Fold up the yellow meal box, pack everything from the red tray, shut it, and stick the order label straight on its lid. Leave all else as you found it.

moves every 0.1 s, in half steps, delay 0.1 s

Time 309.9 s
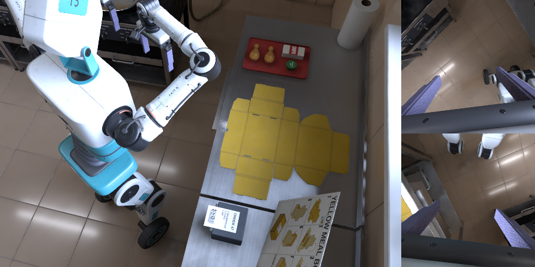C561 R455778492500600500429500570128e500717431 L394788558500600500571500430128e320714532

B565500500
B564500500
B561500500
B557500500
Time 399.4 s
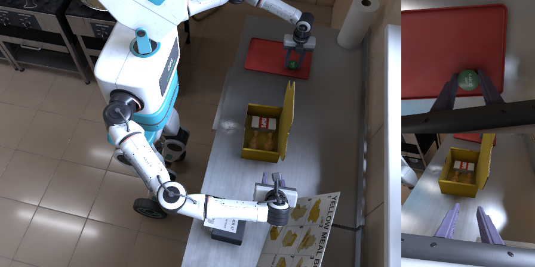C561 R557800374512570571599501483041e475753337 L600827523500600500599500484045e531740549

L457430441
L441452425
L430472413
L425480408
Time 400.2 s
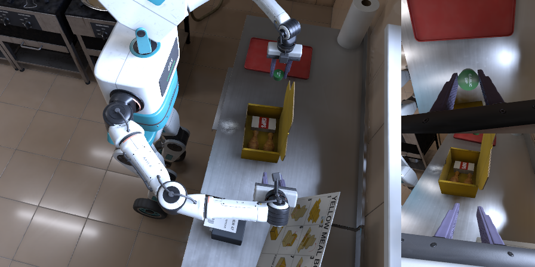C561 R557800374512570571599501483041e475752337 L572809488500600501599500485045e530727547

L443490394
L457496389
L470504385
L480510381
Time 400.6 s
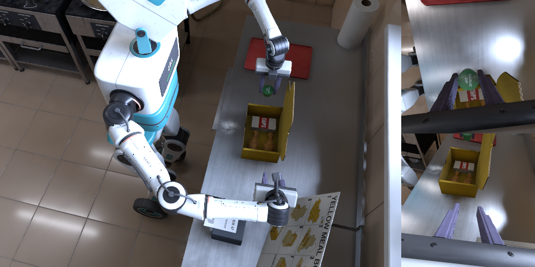C561 R557800374512570571599501483041e475752337 L561807464500600501599500484045e535725529

L486512389e508504399
L493506432e502502438
L499502479
hold
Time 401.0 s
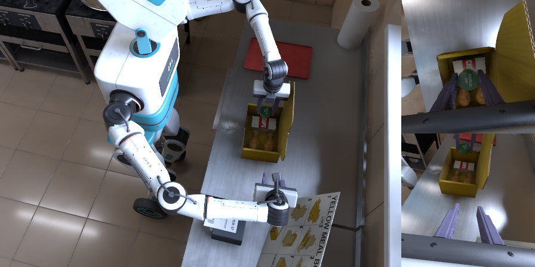C561 R557800373512570571599501483041e475752337 L558809445499600501599501485045e536726514

hold
hold
hold
L502524501
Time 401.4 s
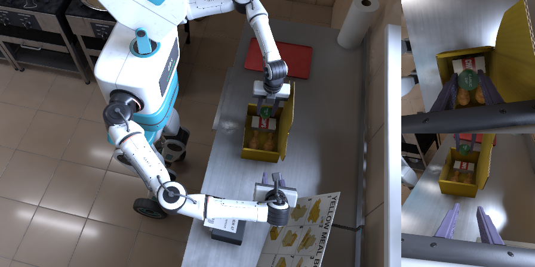C561 R557800373512570571599501483041e475752337 L558809445500600500599500485045e536727515

L502552501
L500560500
L500552500
L500540500
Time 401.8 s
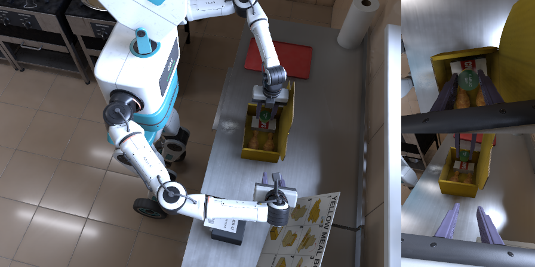C561 R557800374512570571599501483041e475752337 L559818445499600500599501484045e537731514

L498530499500500500507
L500514500
L500504500
hold
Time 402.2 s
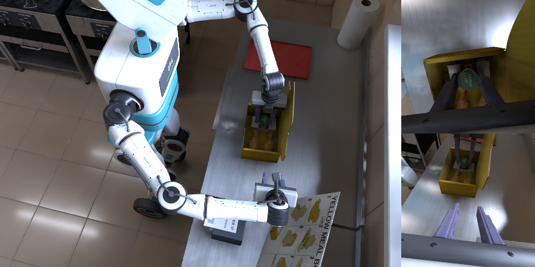C561 R557800373512570571599501483041e475752337 L559825445500600500599500484049e537735513

R502500501 L500492500
R507502506 L501448502498500499500
R512504511 L501406511494500500500
R513504514 L505410545478500505500
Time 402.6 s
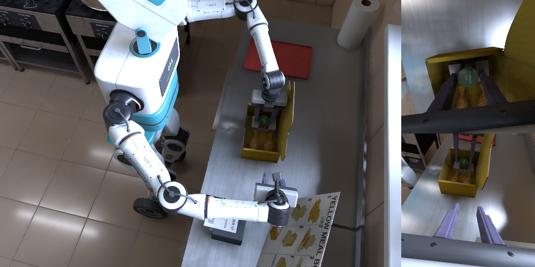C561 R558800374512570571599501483041e475753338 L559820445500600500599500484052e537732515

R513504514 L510440579461500508500e479494658
R514504516 L518460598450500510500e461524682
R514504516 L524472599448500509508e443546669
R513506512 L535484594446500511500e434560640
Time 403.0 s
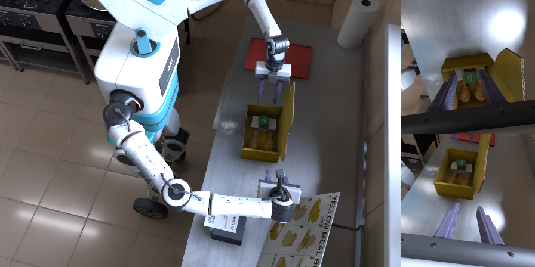C561 R561801378511570571599501483041e479753341 L562804463495595469599500484052e528733554

R515506512 L554494586446500511510
R515504512 L583500555454500509500
R515504514 L603502517467500506500
R514506510 L602504488479502503500
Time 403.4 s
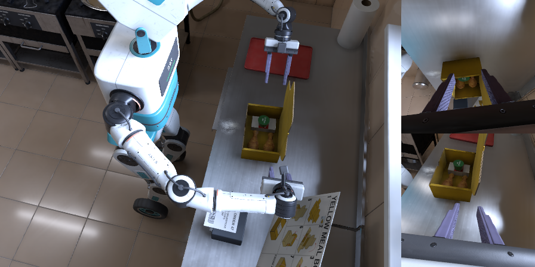C561 R564802381511570571599501483041e482753344 L576802478489576436599501485062e524745563

R510506509 L595504475487502501500
R508502508 L573502476494500500500
L535500484
hold
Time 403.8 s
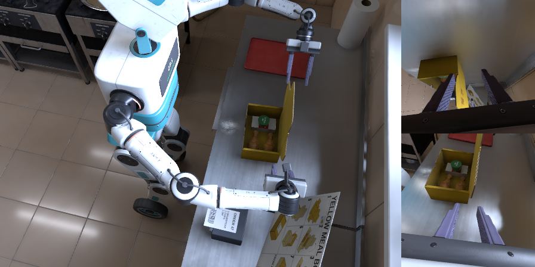C561 R566803382511570571599501483041e484754345 L593803475488569429599501484062e531749549

hold
R499500502
L502502501
hold
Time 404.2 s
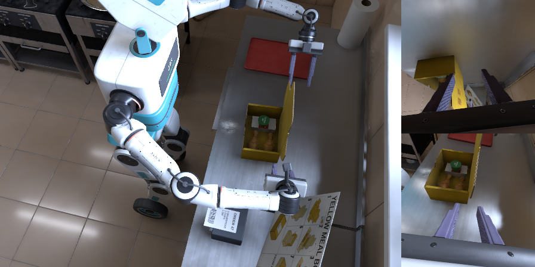C561 R566803383512570571599501483041e484754345 L594803474488570429599501484062e532749547

hold
hold
R507488543500500500497 L500500494
R516478587500500500494 L499500487498500499500
R518476604 L497500487
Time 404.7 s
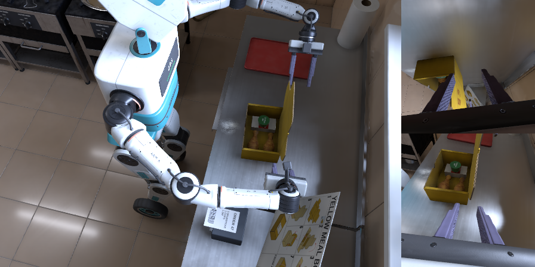C561 R567802386512570571599501483041e484754345 L594803474488570429599501484062e532749547

R519478602500500500489 L497500489
R518478598 L497500487
R515480591 L498500485
R510488563 L499500487
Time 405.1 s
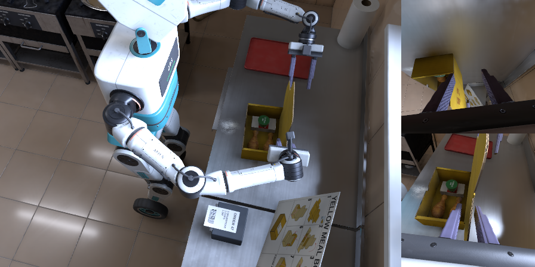C561 R571797409511570571599501483030e489752350 L594803471488569429599500484062e532749547

R506494533 L499500487
R503496511
hold
hold
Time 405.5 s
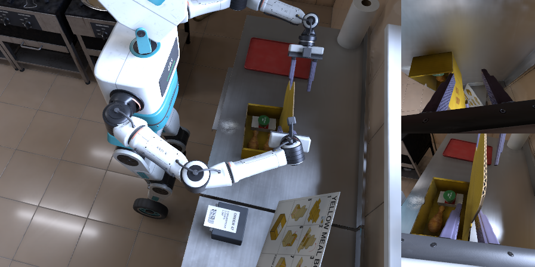C561 R572795418511570571599501483030e492751353 L594803468488569429599500484062e533749546

R498500499500500500470
hold
R501502498
hold
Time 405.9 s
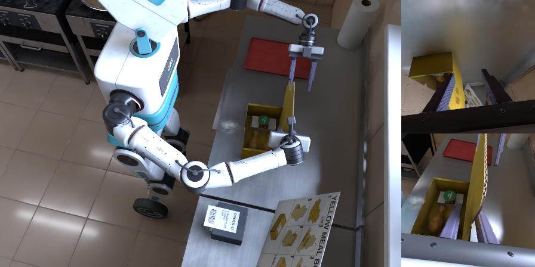C561 R572795418512570571599501483013e491751353 L594803468488569429599500484062e533749546

hold
hold
L488500497
L467500491e488490532
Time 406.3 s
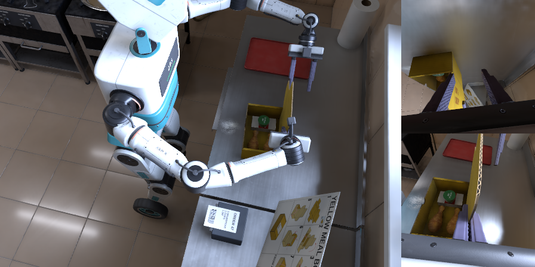C561 R572795418512570571599501483002e491751353 L593803468488569429599500484062e532749547

L452500487
L446498484
L448498476
L453498467
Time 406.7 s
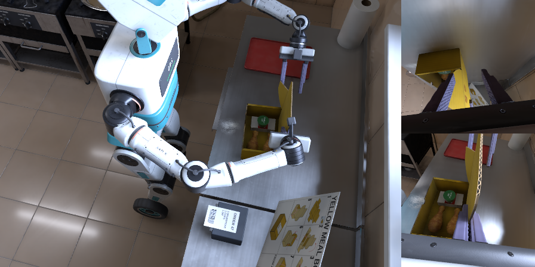C561 R572795418511570571599501484002e492752353 L582803465489570429599500484062e528747555

L461500459
L469500453
R501500502 L477500446
L486500445
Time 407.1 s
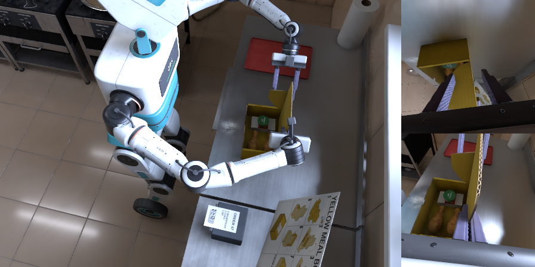C561 R572795418511570571599501484002e492752353 L575803456488570429599500484062e528747555

L496498443500500500490
L510498445
L516500457
hold
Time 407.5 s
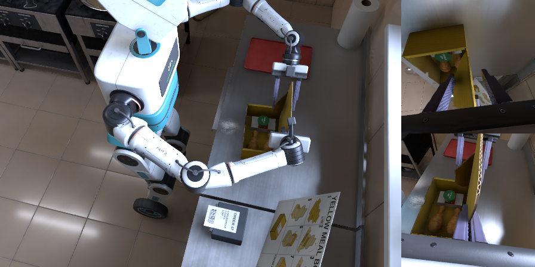C561 R572795418511570571599501484002e491752353 L576803443488570429599500483062e533747545

L503500497
hold
L502500501500500500461
hold
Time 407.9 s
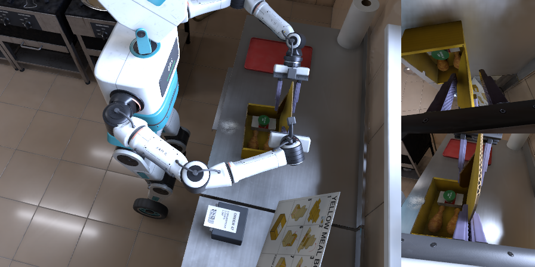C561 R572795418512570571599501483002e491752353 L576803443488570429599500483031e533747545

hold
hold
L501488496500498500511e500490500
L500466485e504478493
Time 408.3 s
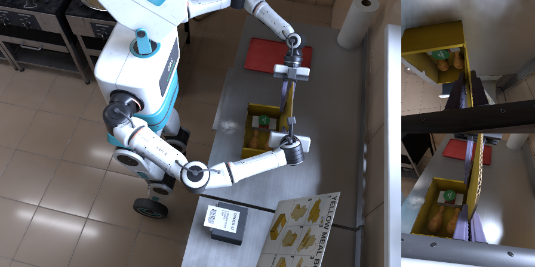C561 R572795418512570571599500483002e491752353 L576802443488570429599501484013e533746545

L497440470e507468481
L495426457e507460475
L495428457498500499500
L495450472
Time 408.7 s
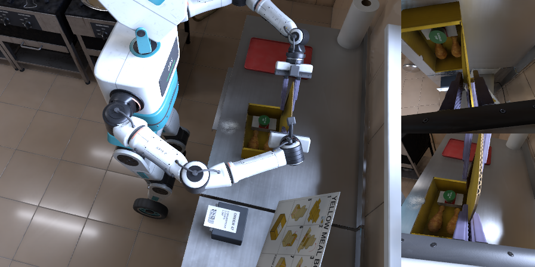C561 R572795418512570570598500483002e491751353 L575788435488570429599500484024e535739540

L498472485
L497488495
hold
L500500500
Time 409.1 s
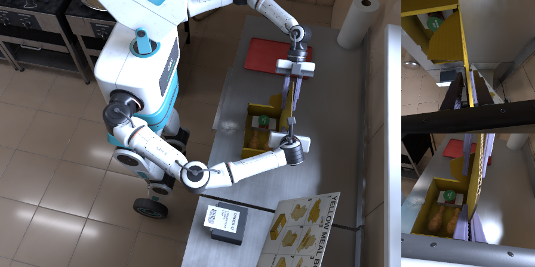C561 R572795418512570571599500483002e491751353 L575784433488569429599500484024e535737539

L500502500500500500475
hold
hold
L500500500
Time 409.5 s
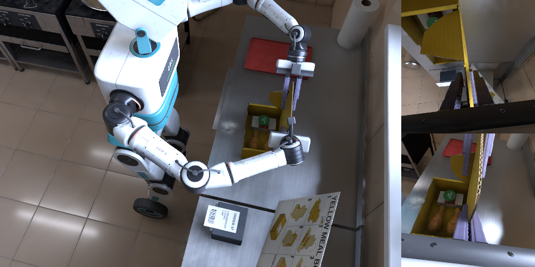C561 R572795418512570571599500483002e491751353 L575784433488569429599500484014e535737539

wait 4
R500500500500500500514
hold
hold
hold
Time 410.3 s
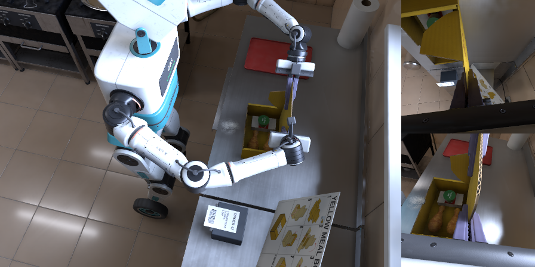C561 R572795418511570571599501483002e491751353 L575784433488569429599500484002e535737539

hold
hold
R496506474500500500503
R490516429
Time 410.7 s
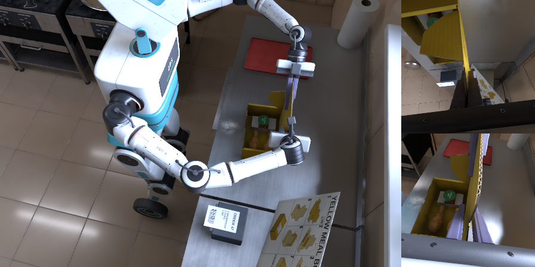C561 R572795418511570571599501483016e491751353 L575784433488569429599500484002e535737539

R486522397
R483522390
R481524392500500500505e481504478
R481524392e488498484
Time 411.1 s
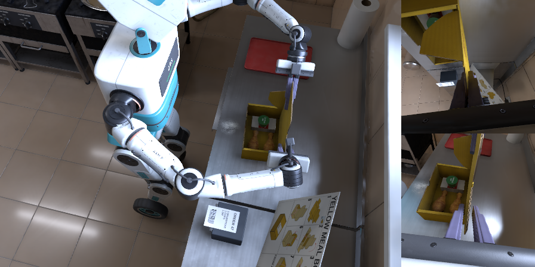C561 R570799399512570571599501483019e487754348 L575784433488570429599500484002e535737539

R497518417
R523508460
R539502494
R537500516498500499514
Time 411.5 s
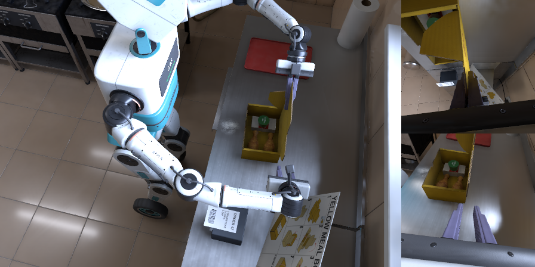C561 R571803381512569571599500483024e492753354 L575784433488569429599500484002e535737539

R525500540
R507500545500500500524
R482500539
R470500544
